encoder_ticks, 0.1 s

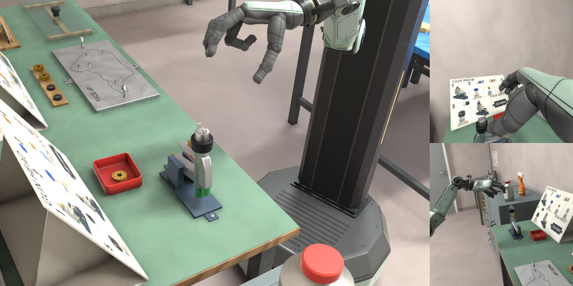R joints -18 -1 133 -47 -76 73, 598 8 308, 70 1 -71, 41 -82 40, 85, tips 19 4 149, 31 108 150, 8 108 150, -13 48 80. Torso joints 684. Base. Camera 1302 503 747, -64 -48 -60, -63 77 5
1843,2035,3562,1509,1185,2881,85,19,4,149,31,108,150,8,108,150,-13,48,80,684,0,0,2048

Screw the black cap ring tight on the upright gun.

done
